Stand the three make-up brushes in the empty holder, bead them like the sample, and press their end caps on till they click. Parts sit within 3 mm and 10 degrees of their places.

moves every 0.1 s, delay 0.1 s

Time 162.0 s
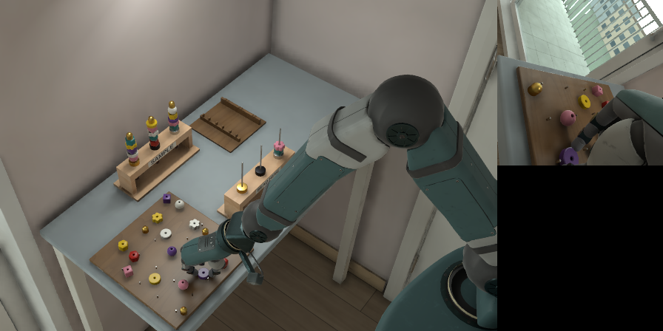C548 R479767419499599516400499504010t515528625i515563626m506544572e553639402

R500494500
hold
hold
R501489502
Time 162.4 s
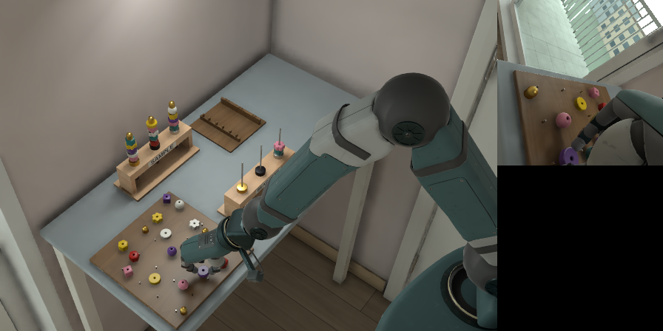C548 R479765419499599516400498504010t515528625i515563626m506544572e554638401

R503477506500502500500
R510468518500505500500
R517466530500508500500
R521466537500509500500
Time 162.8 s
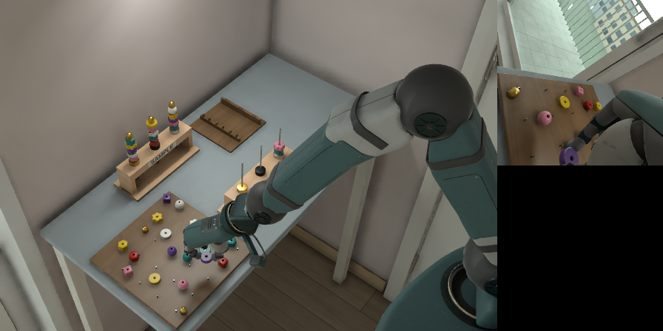C548 R482755424500599516400498509010t515528625i515563626m506544572e561634401

R522466540500510500500
R523467542500511500500
R524467543500511500500
R524467543500511500500
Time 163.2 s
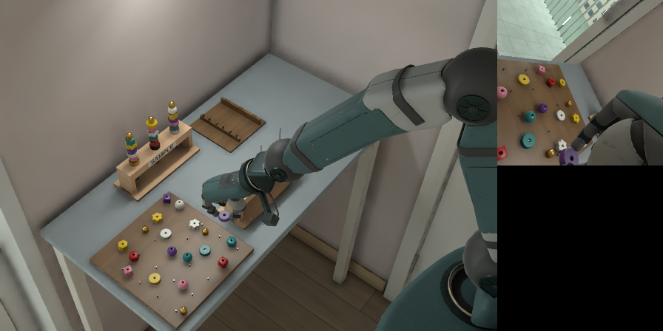C548 R491741440502599516403498524010t515528625i515563626m506544572e574628402

R524468543500511499500
R524471545500511499500
R525474547501511500500
R527482549501512500500
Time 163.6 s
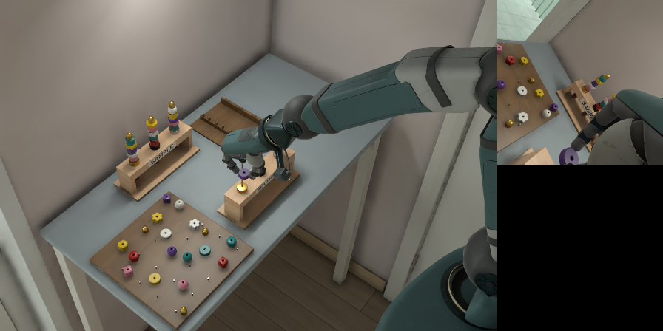C548 R500728457505599515408498539010t515528625i515563626m506544572e584625401

R529490551501512500500
R529495552500512499500
R528496551500512499500
R524497542500510500500
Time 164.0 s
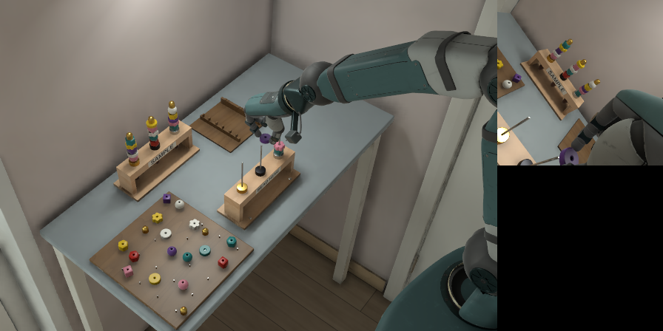C548 R511724477507599514416499554010t515528625i515563626m506544572e587625404

R518498531501507500500
R511499518
hold
hold
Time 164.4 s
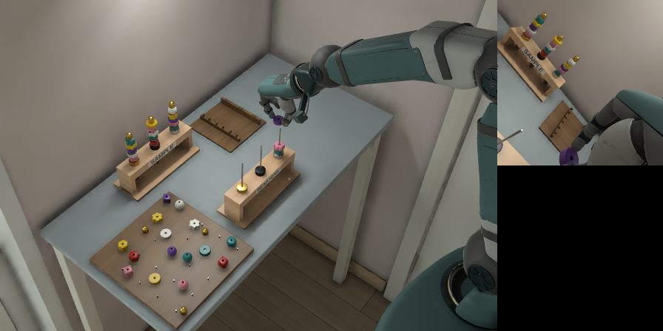C548 R517723488509599514421498561010t515528625i515563626m506544572e587626408

hold
R502509503500501500500
R504516505
R503515504500501500500
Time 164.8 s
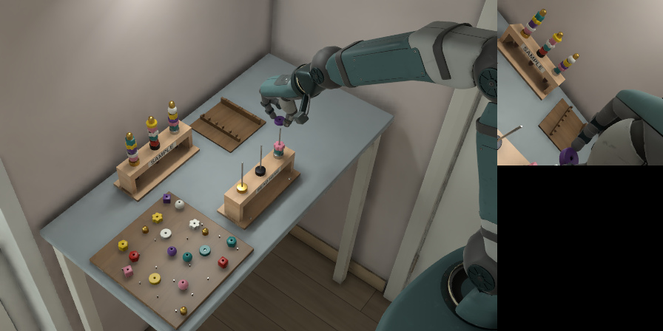C548 R518725488509599514421498562010t515528625i515563626m506544572e586626408

R501509501
R500507500
R500508500
R501509500499502501500
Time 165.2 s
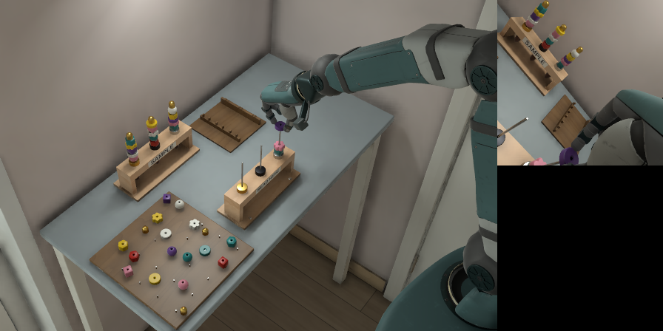C548 R518729489509599514422498562010t515528625i515563626m506544572e585627411

R501509500498504502500
R501509501496508504500
R501510502494511505500
R501511502493513506500
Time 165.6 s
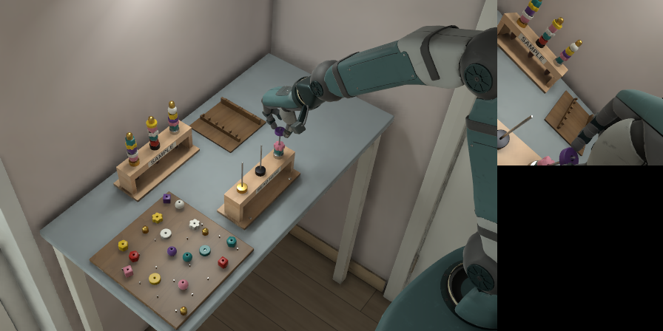C548 R518733489506599509427498568010t515528625i515563626m506544572e583628413

R501511502493514507500
R502511502493514507500
R502511501494513507500
R502512501495511506500
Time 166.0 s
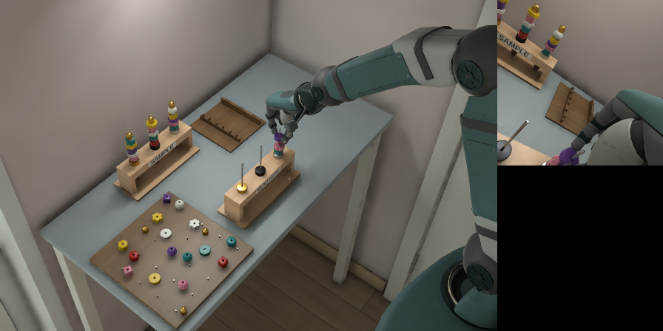C548 R518738489497600498442500581010t515528625i515563626m506544572e582629415

R502511501497508505500t500502500
R501507501498505503500t500501500i500499500
Rt500499500i500501500
Rt500497500i500504500
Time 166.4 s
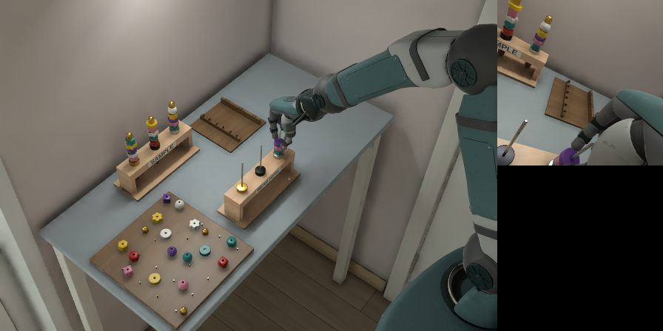C548 R519742490491599495451500587011t515527625i515563626m506544572e581630418

Rt500495500i500505500
hold
Rt500499500i499504500m500500501
Ri500502500m500500502
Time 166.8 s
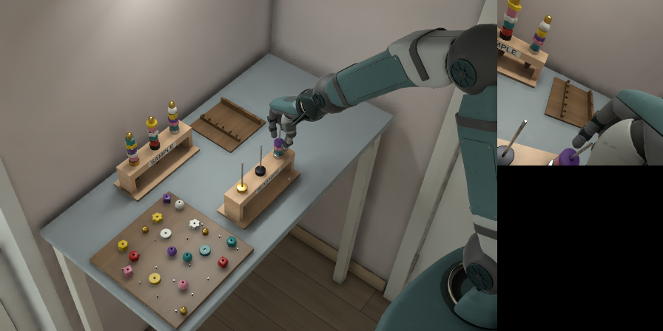C548 R519742490491599495451500587018t515523625i515568626m506544572e581630418

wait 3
Rt500501500
hold
hold
R500490500t500501500i500499500
R500479499
R497469497500498500500
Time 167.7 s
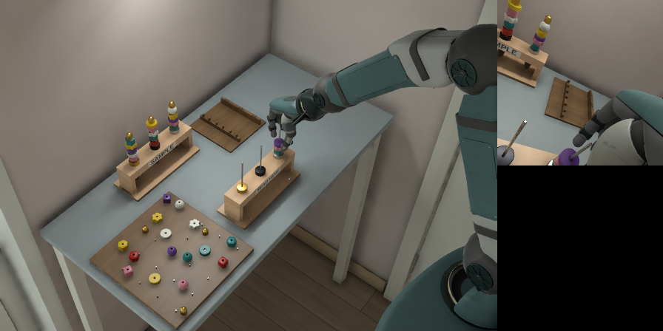C548 R519740490491599495451500587017t515525625i516569626m506544574e581630417

R491467494501496499500
R478474486501492499500
R466484478502488498500
R458494473502485497500
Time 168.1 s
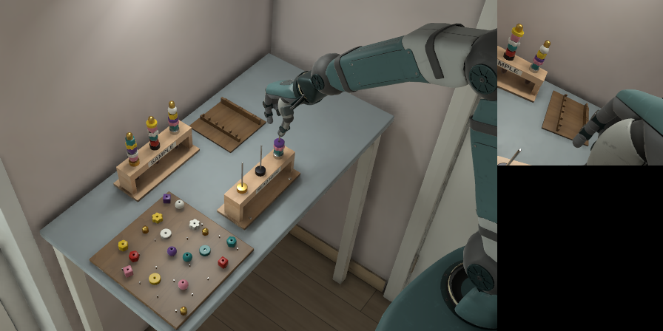C548 R515728487492600495446499584016t515525625i516568626m506544574e584627411

R454500471502484497500
R453505469502484498500
R454509469503484498500
R455515470503485498500
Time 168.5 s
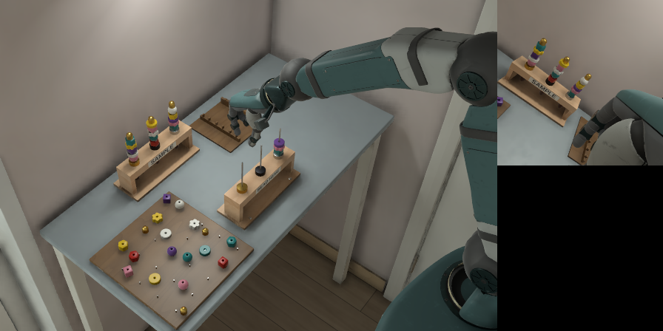C548 R497727476497600497429500570016t515525625i516568626m506544574e578628410

R456520470503486499500
R457523470503486499500
R458524471503487499500
R459524471503487499500
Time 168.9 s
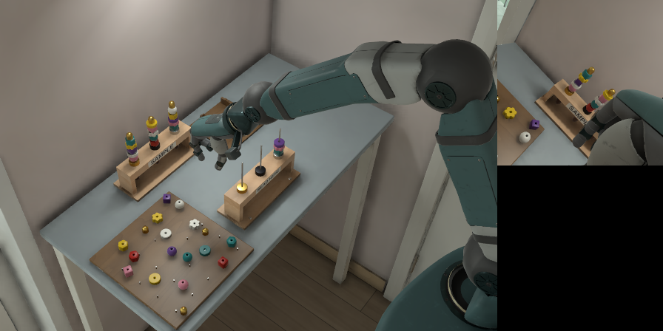C548 R480735464500600502415499553016t515525625i516568626m506544574e568633412

R459524472503487499500
R459523471503488499500
R459524471503488499500
R459524472503488499500
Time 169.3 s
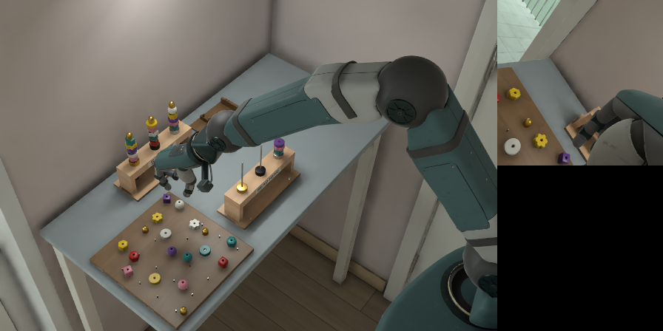C548 R463745453502600506407499536016t515525625i516568626m506544574e555641412

R459524472503488499500
R460523472503489500500
R462522473503490500500
R469518478502492500500
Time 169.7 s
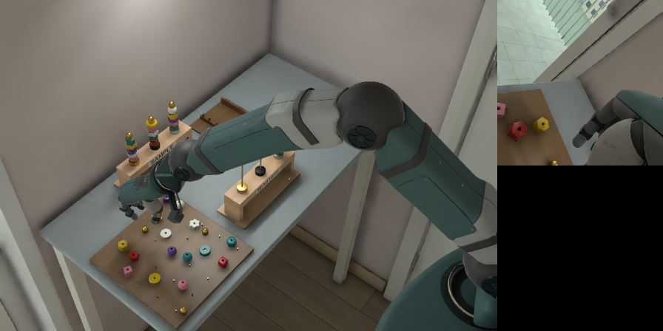C548 R446755442502599510402500520016t515525625i516568626m506544574e542651410

R478513484502494500500
R488506491
hold
hold
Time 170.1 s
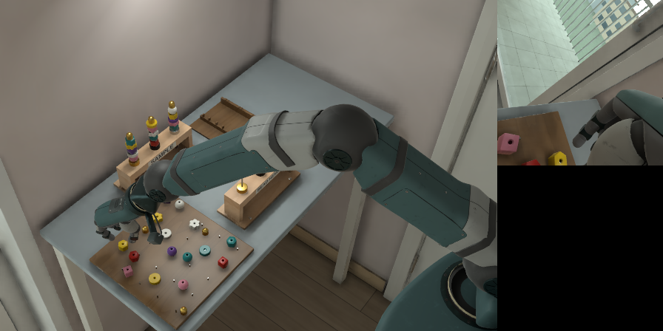C548 R436761435502599513401500511016t515525625i516568626m506544574e535659408

hold
R501507500
R501513501
R501516502
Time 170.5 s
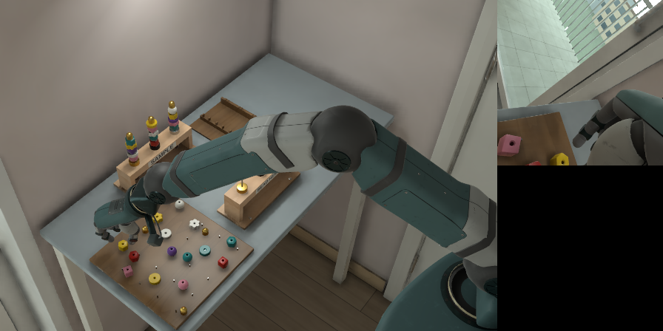C548 R436762435501599513401500511016t515525625i516568626m506544574e535660408

R500513502
R501509502
hold
hold
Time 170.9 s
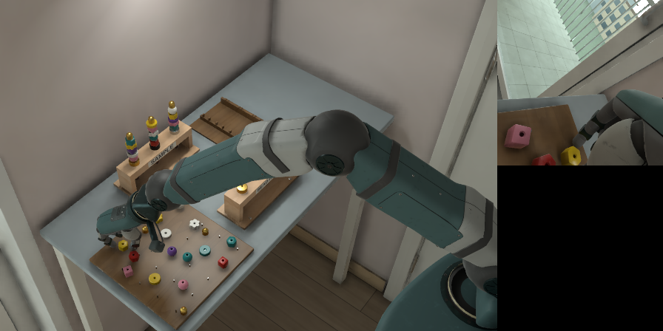C548 R436767436501599513401500511016t515525625i516568626m506544574e533662409

Rt500507500i500494500
hold
Ri500494500
Rt500506499i500493499
Rt500504499i500496499
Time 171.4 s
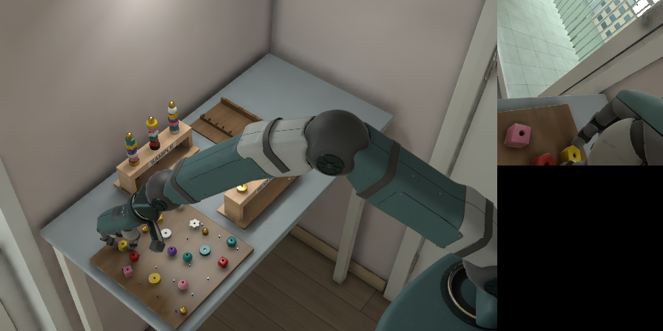C548 R436767436501599513401500511008t515531625i516564626m506544574e533662409

Rt500506498i500494498m500500498
Ri501495498m500500497
hold
Rm500500497
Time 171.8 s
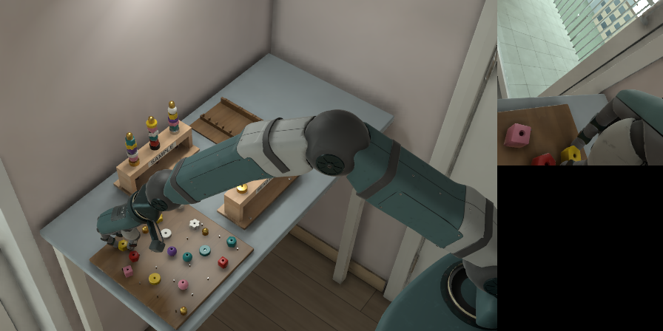C548 R436767436501599513401500511006t515532625i515562626m506544572e533662409

Rm500500497
hold
R500498500
R500489500m500500498
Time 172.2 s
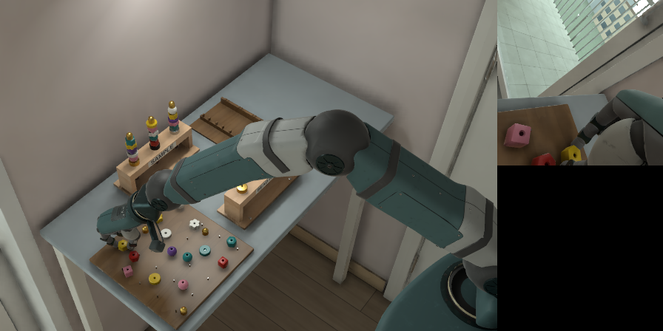C548 R436767436501599513401500511006t515532624i516562625m506544569e533662409

R503480502
R513473508500502500500
R524471515500504500500
R534473521500506500500
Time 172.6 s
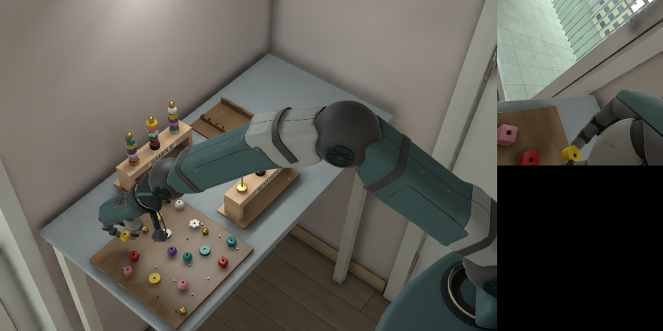C548 R440758438501599513401500513006t515532624i516562625m506544567e536658409

R539476525500506500500
R542478527500507499500
R542478528500507499500
R542477528500508499500
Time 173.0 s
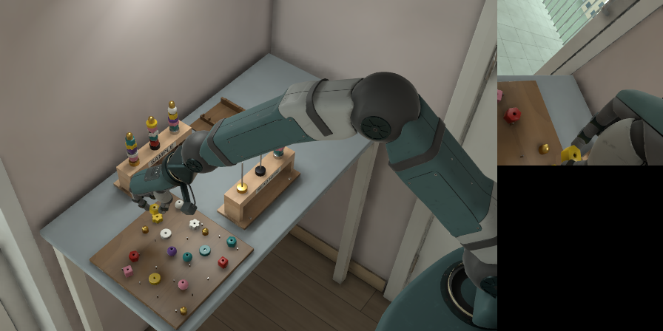C548 R456748448502599513402499522006t515532624i516562625m506544567e548646411

R542477528500508499500
R542478528500508499500
R543478528500508499500
R543477528500509500500
